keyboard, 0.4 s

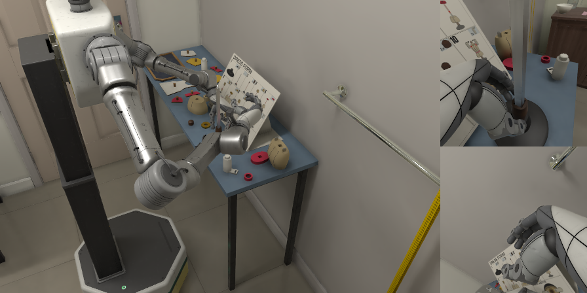R 67 756 1170, -34 3 94, 94 -4 34, 37, tips 14 24 134, 26 77 135, 7 77 135, -11 43 71. L -17 1039 1375, -19 85 -48, -93 -1 36, 44, tips 14 -21 134, 25 -81 136, 7 -81 136, -11 -44 70. Base. Camera 1916, -1 64 77, 100 1 0

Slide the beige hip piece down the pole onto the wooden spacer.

L> d7 r29 w17 z6
